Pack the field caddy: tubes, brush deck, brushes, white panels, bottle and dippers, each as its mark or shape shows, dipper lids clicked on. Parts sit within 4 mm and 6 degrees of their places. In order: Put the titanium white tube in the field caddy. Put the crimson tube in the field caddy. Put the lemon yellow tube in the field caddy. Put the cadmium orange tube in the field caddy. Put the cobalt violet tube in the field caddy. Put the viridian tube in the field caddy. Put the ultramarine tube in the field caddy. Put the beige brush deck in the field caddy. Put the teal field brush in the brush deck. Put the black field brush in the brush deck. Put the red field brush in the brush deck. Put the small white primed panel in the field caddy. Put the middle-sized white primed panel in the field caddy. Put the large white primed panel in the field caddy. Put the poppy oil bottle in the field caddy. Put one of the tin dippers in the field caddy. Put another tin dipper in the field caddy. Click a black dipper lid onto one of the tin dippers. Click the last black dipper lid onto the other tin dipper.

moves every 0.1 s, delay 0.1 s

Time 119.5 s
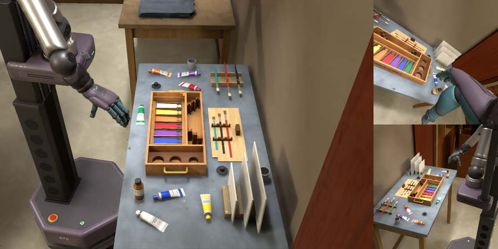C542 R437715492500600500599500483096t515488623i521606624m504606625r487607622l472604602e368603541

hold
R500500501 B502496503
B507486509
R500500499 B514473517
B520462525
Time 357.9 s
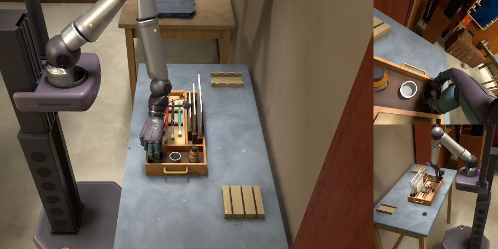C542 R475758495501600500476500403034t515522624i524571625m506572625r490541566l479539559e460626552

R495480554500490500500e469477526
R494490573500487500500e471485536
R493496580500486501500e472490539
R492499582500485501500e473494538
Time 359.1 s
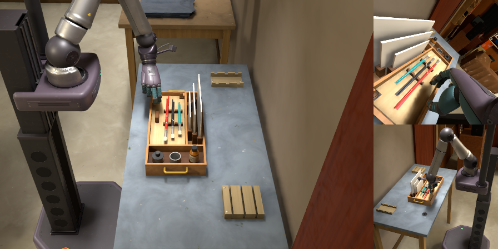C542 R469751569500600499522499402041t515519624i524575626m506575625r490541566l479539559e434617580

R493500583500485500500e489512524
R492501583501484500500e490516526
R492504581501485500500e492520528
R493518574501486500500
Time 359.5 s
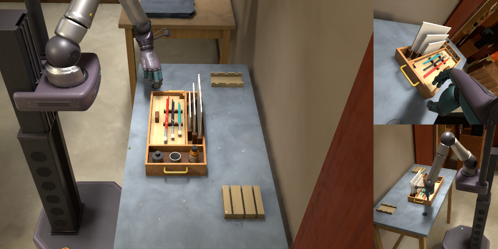C542 R467752597500600499539499408041t515519624i524575626m506575625r490541566l479539559e430621589

R494534564501488500500
R495543544500492500500
R497542524501495500500
R498528509
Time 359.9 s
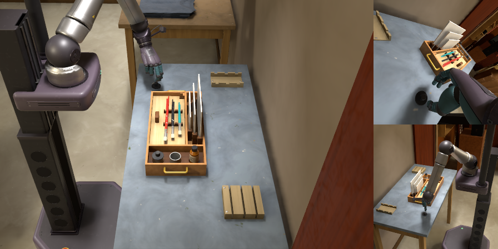C542 R466762617500600499550499413041t515519624i524575626m506575625r490541566l479539559e429633600

R499514502501499500500
hold
hold
hold
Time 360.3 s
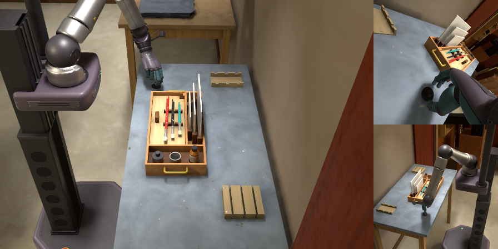C542 R465768619500600499551500414041t515519624i524575626m506575625r490541566l479539559e430638604

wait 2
R500508498t500506500i500494500m500495500
R501515498
R501516499501500499500t500506500i500494500
R500510500t500505500i500494500m500495500
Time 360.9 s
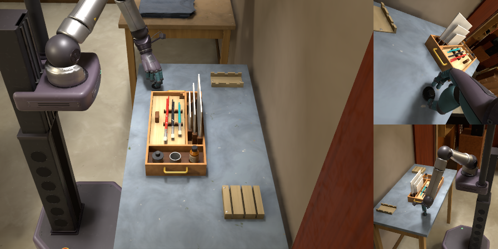C542 R466771618500600499551500414032t515524625i524570626m506571625r490541566l479539559e430640605

Rt500504500i500494500
R499501499t500504500i500494500m500495500
Rt500505500i500494500m500495500
Rt500505500i500494500m500495500
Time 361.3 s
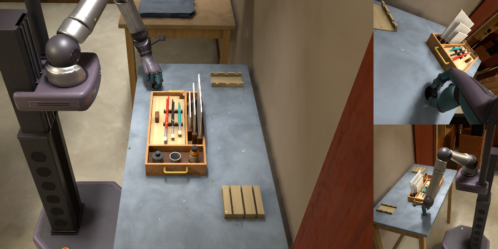C542 R466773619500600500551500414021t515528625i524563626m506566625r490541566l479539559e430642606

Rt500505500i500493500m500495500
Rt500505500i500493499m500495500
Rt500500499i499498499m500495500
Rt500500499m500495500
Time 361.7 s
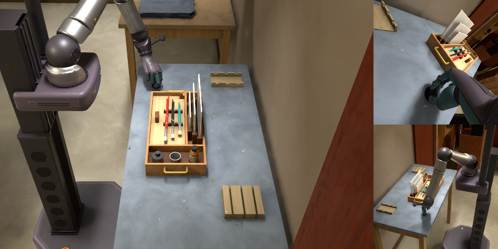C542 R466773619500600500551500414012t515531625i525558626m506559625r490541566l479539559e430642606

Rm500495500
Rt501504499i500497499m500500499
Rt501510498i499495499m500499499r500500498l500500499
Rt501513497i499494498m500498498r500500497l500500497
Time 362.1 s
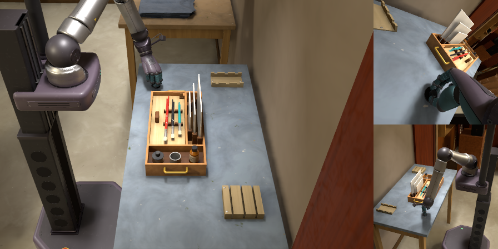C542 R466773619500600500551500414012t515530624i524558626m506557625r490541566l479539559e430642606

Rm500496498l501500497
Ri499493498r500500497
Rt502511497m500495498r500500497l501501498
Rt502512497l500500498
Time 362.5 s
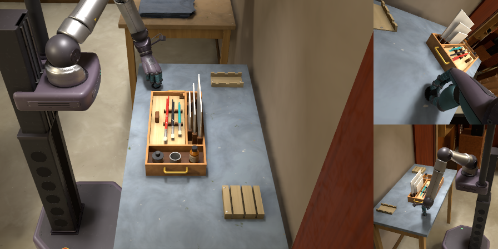C542 R466773619500600500551500414010t514532624i524557626m506557625r490540563l479539556e430642606

R500491497r500500497l500500498
R500475494500501500500t502513496r500500497l500500498e501481487
R503459482500504500500i498493497l500501498
R506449465500509500500r500501497l500501498
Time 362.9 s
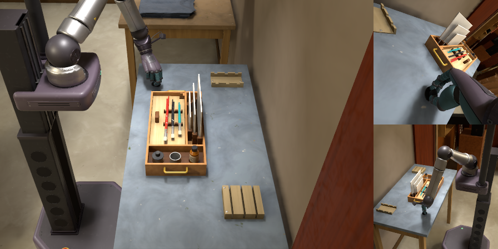C542 R466768618500600500551500414010t514532624i524557626m506557625r491540559l479540553e430640605

R510450447500513500500
R513458434500516500500
R514471425500518500500i498492497m500494497r499501499l500501499
R515484420499519500500t502514496e514479466
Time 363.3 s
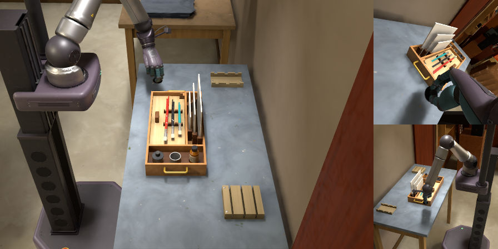C542 R470753601501600501537500407010t514533624i524557626m506557625r491541557l479541552e431625593

R515493418499520500500r499501499
R515498417500520500500m499494497r500501499
R515499417500521500500
R515499416500520500500
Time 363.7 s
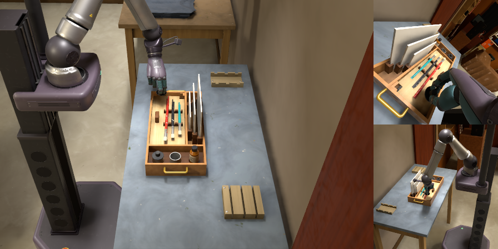C542 R475751574500600500516500401010t514532624i524557626m506557625r490542556l478541551e436619582

R515499416500520500500e525498468
R515499416500520500500e526500466
R515499417500520500500e526502465
R515499417499520500500e526505464
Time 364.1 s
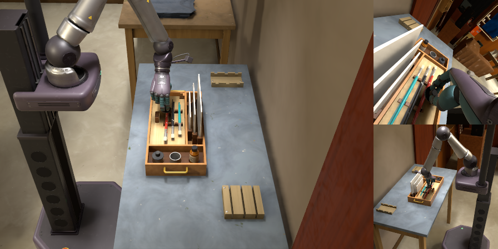C542 R481751546500600501492501400009t514532624i524557626m506557625r490543556l478541551e443618572

R515499417499521500500
R516499416499521500500
R515500417500520500500
R515501418500520500500
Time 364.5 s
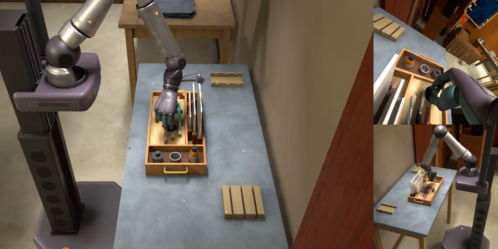C542 R487750519500600500469500405009t514532624i524557626m506557625r490543556l478541551e452620559

R512508430500517500500e526518460
R508519450500512499500e525523471
R504522472e520522484
R501516488e513516494
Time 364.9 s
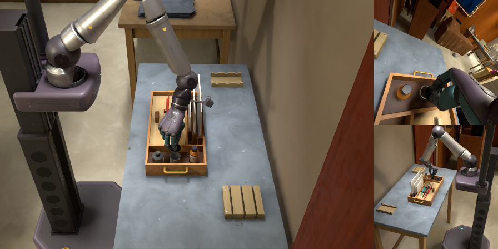C542 R491754497500600500452500412009t514533624i524558626m506556624r490543556l478541551e461626546

Rt502510497i499493498m500497499e506507498
hold
R499500500
hold
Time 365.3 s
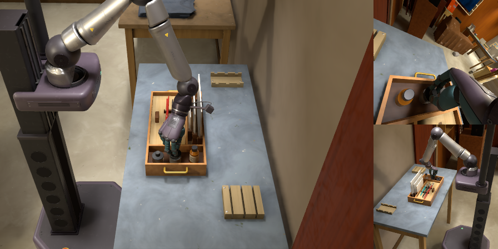C542 R491757495500600500451500413009t515533624i525558626m506557625r490543556l478541551e464629544

hold
R499500500
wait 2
R499501500
R499503499500500501500
R499505499
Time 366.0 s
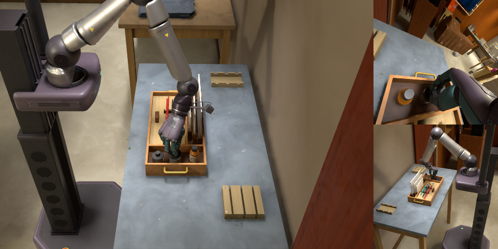C542 R491757496500600500451500413009t515533624i525558626m506557625r490543556l478541551e464629544

R499506499
R499506500
R499506500
R499507500
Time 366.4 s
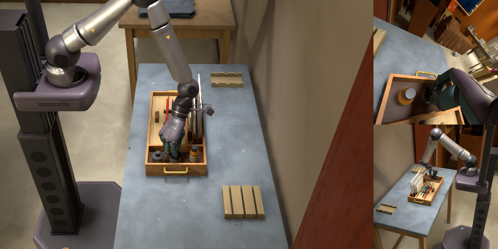C542 R491760496499600500451500413009t515533624i525558626m506557625r490543556l478541551e465631544

R499507499
R499508499
R499510499t503512496i498493497m500496498
R499512500500500500500t503514496i498492497
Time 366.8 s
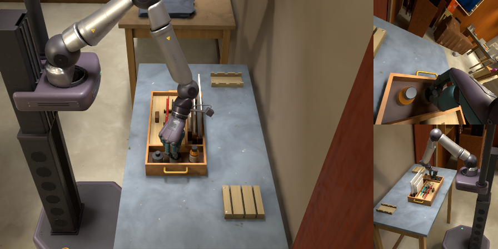C542 R491761495500600500451500413009t514532624i524557626m506556625r490543556l478541551e466632545

R499513500t502515496m500495498
R499515500
R499518500
R499519500
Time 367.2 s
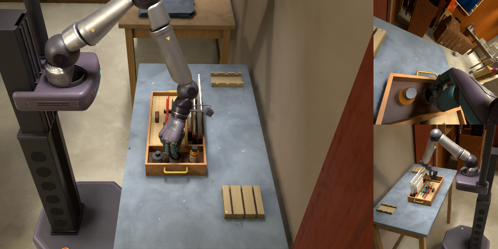C542 R491761495501600499451500413009t514532624i524557625m506556624r490543556l478541551e466633545

R500501499500500500500
R500501500500500501500
hold
hold
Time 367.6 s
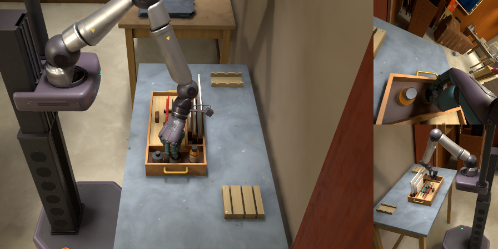C542 R491761495500600499451500413009t514532624i524557625m506556625r490543556l478541551e466632545

R499501499
hold
hold
R499500499
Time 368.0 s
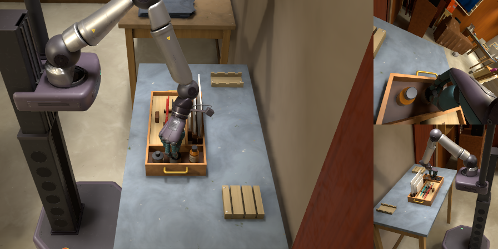C542 R491761496500600499451499413009t514532624i524557625m506556625r490543556l478541551e466632545

hold
hold
hold
hold
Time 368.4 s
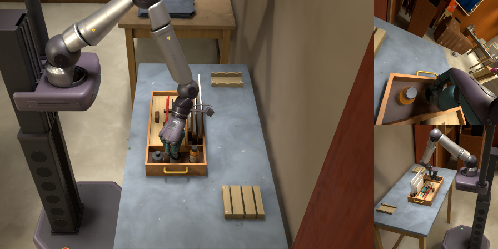C542 R491760496500600499451499413009t514533624i524557625m506556625r490543556l478541551e466632546

hold
hold
hold
Rt502513496
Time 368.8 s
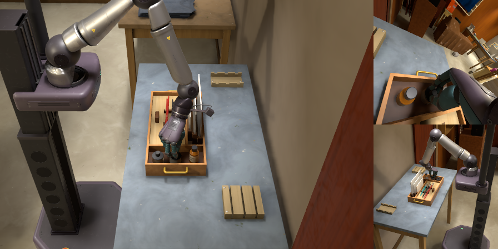C542 R491760496500600499451499413009t514533624i524557625m506556625r490543556l478541551e466632546

Rt501506499i499497499m500498499
Rt500499500i500501500m500501500
Rt500497500i500503500m500503500
R499500500t500496500i500505500m500505500
Rt501495500i500507500m500507500r500498502l500499502
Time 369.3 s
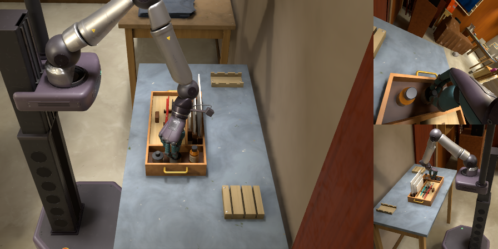C542 R491760495500600499451499413013t514530624i524559625m506558625r490543556l478541551e466632545

Rr500498506l500498505
Rt501498500i500503500r500500505l500499504
Rt501502500r500500503
Ri499500500r500500502l501499503
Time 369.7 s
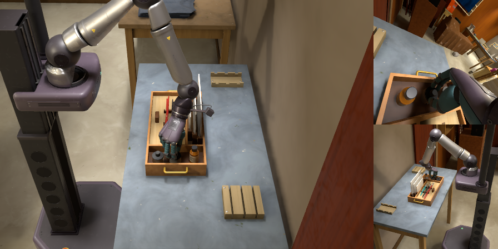C542 R491761496500600499451499413023t515526624i524565626m506564625r490541561l478540555e466632546

Rt500502500r500500502
Rr500500502l501499503
Rr500500502
Rr500500502
Rl500500501
R499495499t500492500i500508500m500509501r500499501
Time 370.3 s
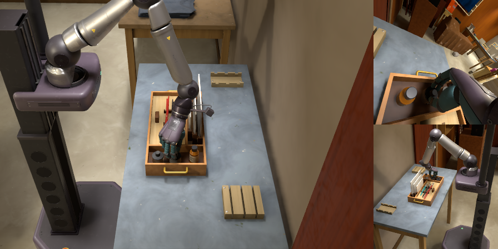C542 R491761496500600499451499413021t515529624i523565626m506565625r490541565l479539559e466632546

R497481498t500480500i500520500m500521501r500499501
R492466495t500472500i500528500m500528500
R480455486501500500500
R468449476
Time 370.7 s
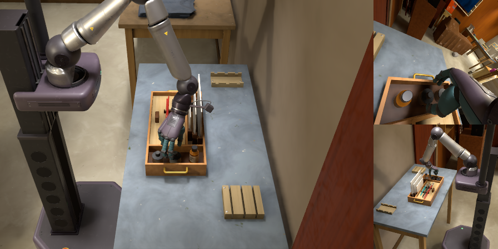C542 R490754495500600499451499413067t515507625i524589626m506588626r490540566l479539559e463628545

R458448468
R456451466e455460483
R460460470
R469470477
